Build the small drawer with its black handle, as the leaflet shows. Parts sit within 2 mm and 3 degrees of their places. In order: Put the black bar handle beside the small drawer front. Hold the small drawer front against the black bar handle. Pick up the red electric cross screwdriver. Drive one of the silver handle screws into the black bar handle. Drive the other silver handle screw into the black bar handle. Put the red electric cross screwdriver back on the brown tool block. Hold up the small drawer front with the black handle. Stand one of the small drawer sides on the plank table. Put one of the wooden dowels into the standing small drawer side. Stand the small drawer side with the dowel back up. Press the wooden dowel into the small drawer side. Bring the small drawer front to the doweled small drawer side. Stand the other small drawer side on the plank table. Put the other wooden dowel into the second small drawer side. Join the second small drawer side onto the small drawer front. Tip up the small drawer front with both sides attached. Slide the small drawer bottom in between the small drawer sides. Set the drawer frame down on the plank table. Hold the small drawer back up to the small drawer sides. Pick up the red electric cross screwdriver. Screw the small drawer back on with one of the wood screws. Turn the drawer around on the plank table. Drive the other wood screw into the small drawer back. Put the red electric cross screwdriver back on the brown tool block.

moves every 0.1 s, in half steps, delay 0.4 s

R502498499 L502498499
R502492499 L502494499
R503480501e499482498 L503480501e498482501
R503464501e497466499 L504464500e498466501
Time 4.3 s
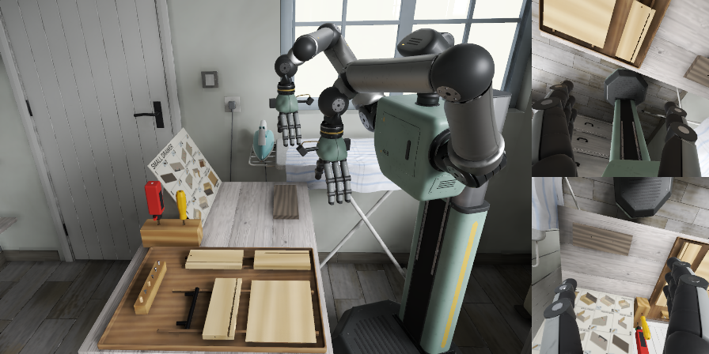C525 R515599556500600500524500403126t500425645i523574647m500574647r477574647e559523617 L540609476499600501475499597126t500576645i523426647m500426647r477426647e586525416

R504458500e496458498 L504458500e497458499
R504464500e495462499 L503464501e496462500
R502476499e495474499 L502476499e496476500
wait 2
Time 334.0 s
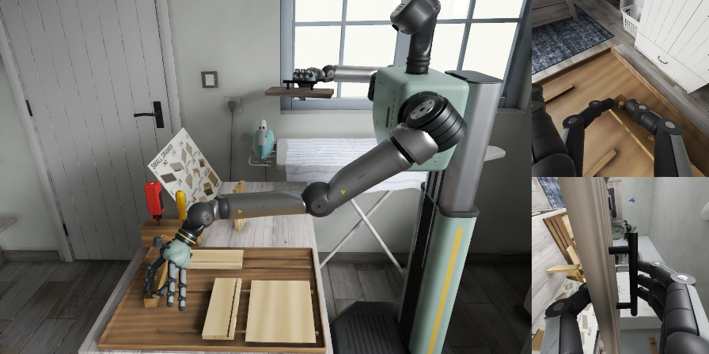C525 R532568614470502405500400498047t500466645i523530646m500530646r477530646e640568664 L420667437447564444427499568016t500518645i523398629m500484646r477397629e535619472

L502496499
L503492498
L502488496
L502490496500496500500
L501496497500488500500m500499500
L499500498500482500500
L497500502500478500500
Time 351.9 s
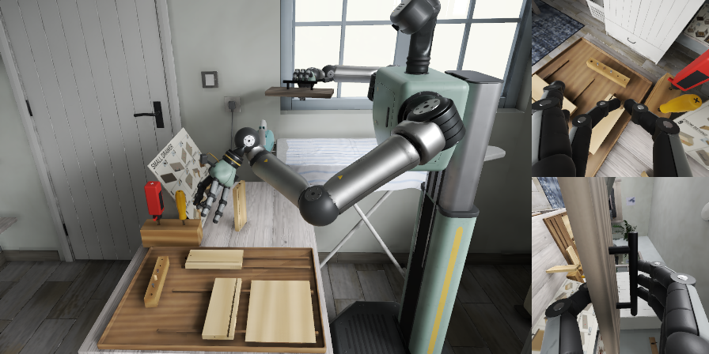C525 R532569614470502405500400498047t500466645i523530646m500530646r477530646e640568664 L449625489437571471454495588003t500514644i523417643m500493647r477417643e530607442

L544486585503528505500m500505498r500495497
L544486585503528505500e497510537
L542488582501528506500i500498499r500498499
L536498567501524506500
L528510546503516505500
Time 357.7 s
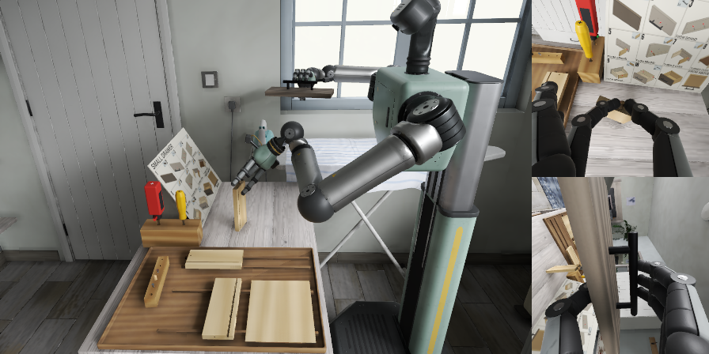C525 R532569614470502405500400498047t500466645i523530646m500530646r477530646e640568664 L474627534425566505502495600004t500514645i523410639m500493647r477410639e530612453

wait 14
Lt500498499m500506497
hold
hold
hold
hold
hold
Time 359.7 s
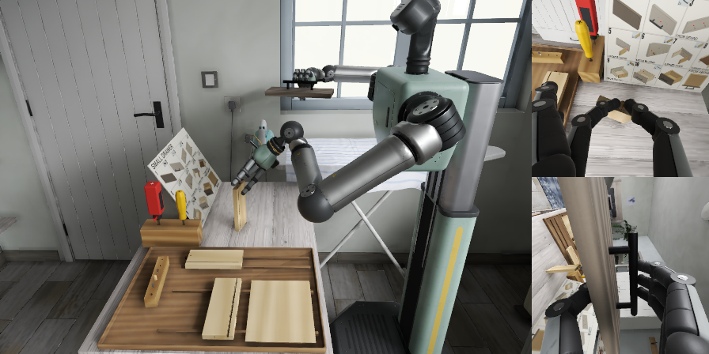C525 R532569614470502405500400498047t500466645i523530646m500530646r477530646e640568664 L474627534425566505502495600004t500515645i523410639m500493646r477410639e530612453

hold
hold
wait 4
L502498499
L502500499
L503504498
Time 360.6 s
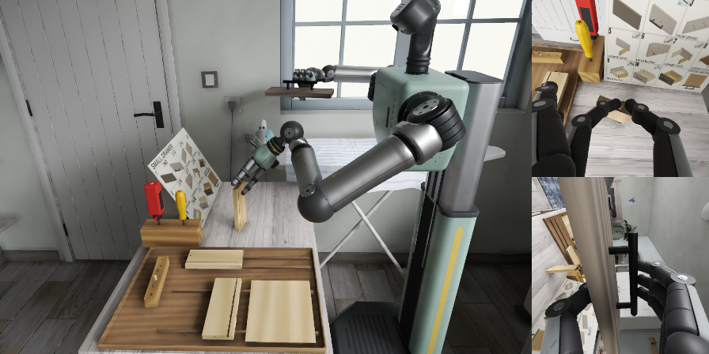C525 R532569614470502405500400498047t500466645i523530646m500530646r477530646e640568664 L474627534425566505502495600004t500515645i523410639m500493646r477410639e530612453

L503506498
L502504499501500502500
L502504499
L503506498
L503506498
L503506498
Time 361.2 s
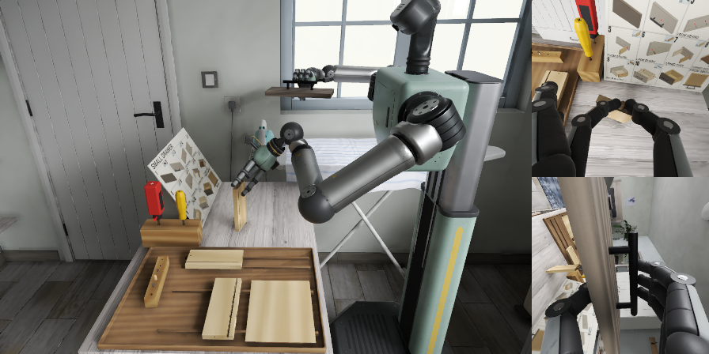C525 R532569614470502405500400498047t500466645i523530646m500530646r477530646e640568664 L474629534425566505502495600004t500515645i523410639m500493646r477410639e531613453

Lt500497499m500504499
Lt500496499
hold
Lt500497499
hold
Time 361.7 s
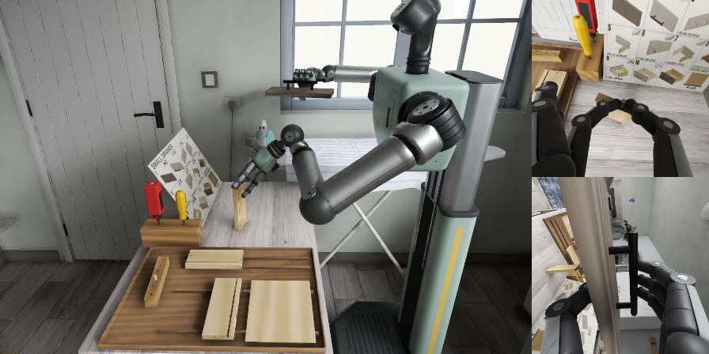C525 R532569614470502405500400498047t500466645i523530646m500530646r477530646e640568664 L474630534425566505502495600003t500515645i523410639m500494646r477410639e531614453

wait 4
Ri500481495
hold
Lt500498500
Lt500500501i500488490m500499501r500488490
Lt500497501
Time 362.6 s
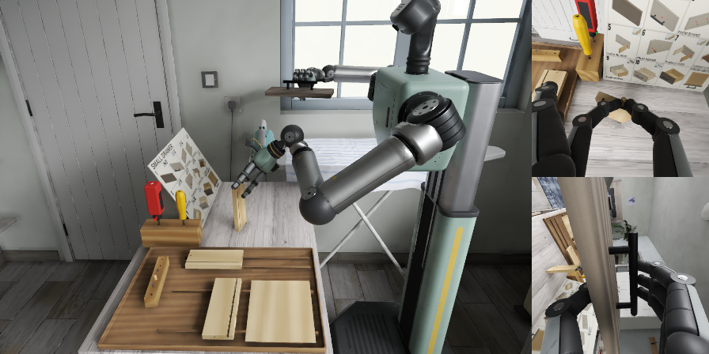C525 R532569614470502405500400498047t500466645i523530646m500530646r477530646e640568664 L474630534425566505502495600000t500513644i523410639m500496645r477410639e531614453

Li500490492m500500501r500490492
Lt500496500
Lt500495500
Lt500498499m500502499
Lt500496498i500503503m500507497r500503503
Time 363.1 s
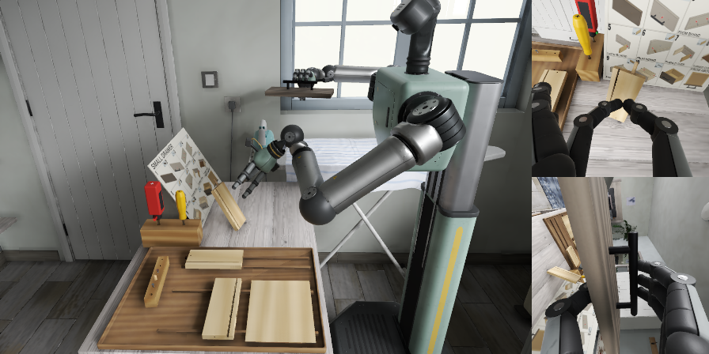C525 R532569614470502405500400498047t500466645i523530646m500530646r477530646e640568664 L474630534425566505502495600000t500512645i523400631m500495646r477400631e531614453

Li500506505r500506505
Li500506505m500506498r500506505
hold
Li500505504r500505504
Li500505504r500505503
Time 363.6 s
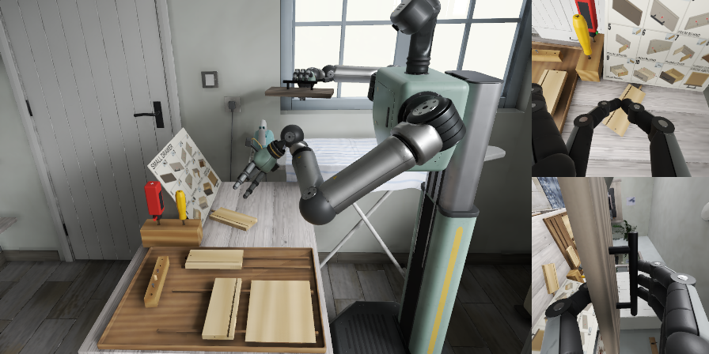C525 R532569614470502405500400498047t500466645i523530646m500530646r477530646e640568664 L474630534425566505502495600000t500510645i523397629m500495647r477397629e531614453

Li500504503
Lr500503502
Lt500497499m500505498
hold
hold
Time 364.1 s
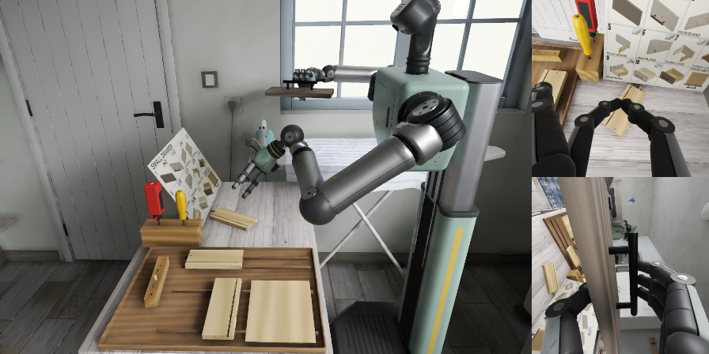C525 R532569614470502405500400498047t500466645i523530646m500530646r477530646e640568664 L474630534425566505502495600000t500510645i523406637m500496647r477407637e531614453

hold
hold
Lt500498499m500504498
hold
hold
hold
hold
hold
hold
hold
Lt500498498
hold
hold
hold
hold
hold
hold
hold
hold
hold
hold
hold
hold
hold
hold
hold
hold
hold
hold
hold
Lm500503498
hold
hold
hold
Lm500503499
hold
hold
hold
hold
hold
hold
hold
hold
hold
hold
hold
hold
hold
hold
hold
hold
hold
hold
hold
hold
hold
hold
hold
hold
hold
hold
hold
hold
hold
hold
hold
hold
Lt500497499m500504498
hold
hold
Lm500504499
hold
hold
hold
hold
hold
hold
Lm500503498
hold
hold
Lt500498499
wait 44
Lm500503499
hold
hold
hold
hold
hold
hold
hold
hold
hold
hold
hold
hold
hold
hold
hold
hold
hold
hold
hold
Lt500497499
Lm500504498
hold
Lm500504499
hold
hold
hold
hold
Lt500498499
hold
hold
hold
hold
hold
hold
Ri500481496
Rr500479494
hold
Ri500481495
hold
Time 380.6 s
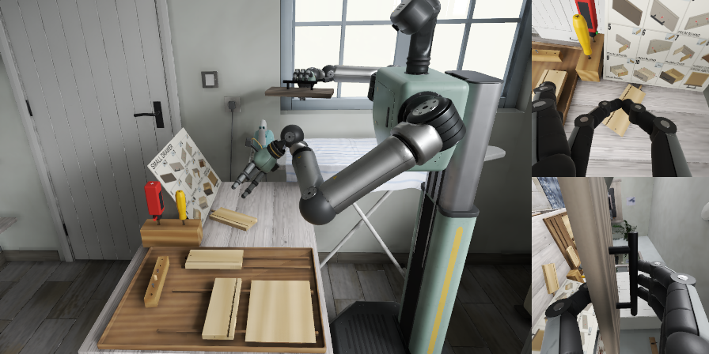C525 R532569614470502405500400498047t500466645i523530646m500530646r477530646e640568664 L474630534425566505502495600000t500510644i523408638m500496646r477409638e531614453

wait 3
Lt500503502i500502501m500497501r500502501
Lt500519506i500507504m500481506r500506504
Lt500542506i500512506m500454506r500512506
Lt500557501i500515507m500447502r500514507
Lt500547496m500450495r500511505
Lt500532493m500470494
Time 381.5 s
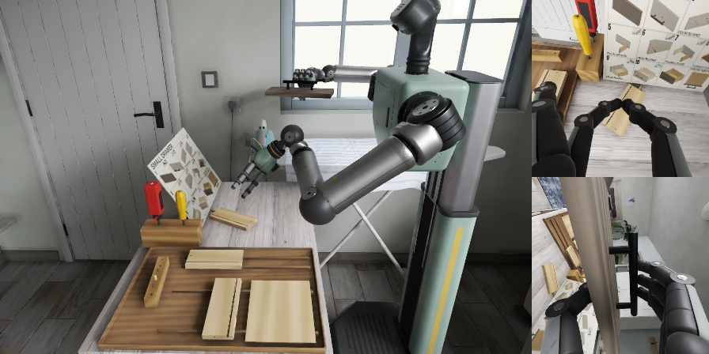C525 R532569614470502405500400498047t500466645i523531647m500530646r477530646e640568664 L474630534425566505502495600006t500515646i523411639m500491648r477411639e531614453

Lt500514495m500483495
Lt500508497
Lm500497498
Li500501501
Lt500501499
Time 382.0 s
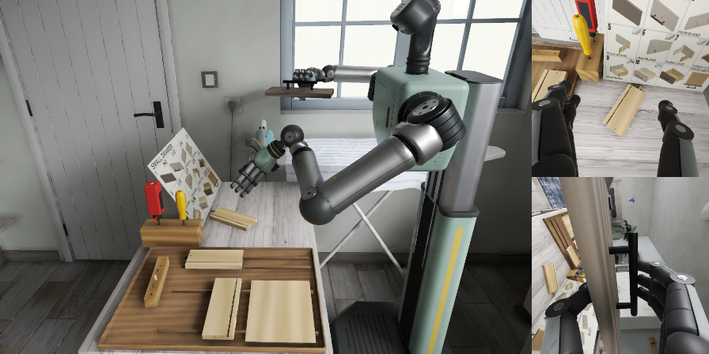C525 R532569614470502405500400498047t500466645i523531647m500530646r477530646e640568664 L474630534425566505502495600126t500572647i523425646m500429648r477425646e531614453

hold
hold
hold
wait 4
Le515520498
Le526534493
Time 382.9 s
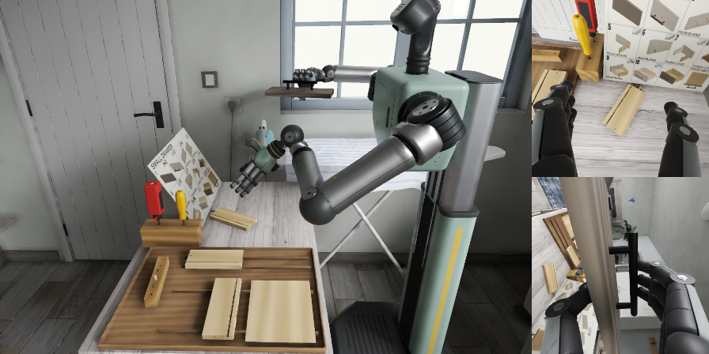C525 R532569614470502405500400498047t500466645i523531647m500530646r477530646e640568664 L474630534425566505502495600126t500576645i523426647m500426646r477425646e531614453

Le527532495
Le524528497
L502498499e522528498
Le523528500
Le523524503
Ri500480495 Le521522504
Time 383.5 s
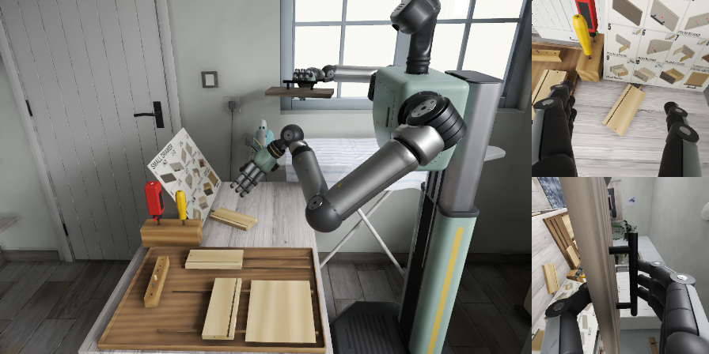C525 R532568614470502405500400498047t500466645i523531647m500530646r477530646e640568664 L474630534425566505502495600126t500576645i523426647m500426646r477425646e537620451

Le520522507
Le519520508
L502496499e516518511
Lt500498500i500501499m500502500r500502500e515518514
L503488498498502501500t500495500i500505499m500506500r500505500
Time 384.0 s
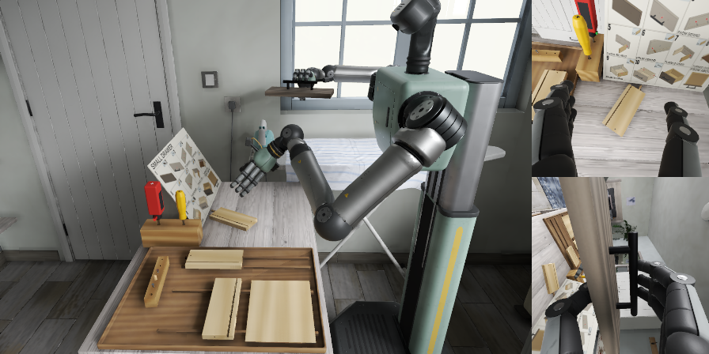C525 R532569614470502405500400498047t500466645i523531647m500530646r477530646e640568664 L474630534425566505502495600126t500576645i523426647m500426646r477425646e541625451

L505480497496504500500t500492500i500507500m500508500r500508500
L503474498488508500500t500490500i500509500m500510500r500509500
L500474500481514500500t500489500i500510500m500510500r500510500
L494482501477518500500t500491500i500505500m500505500r500504500
L488494500472520500500i500504500m500505500r500504500
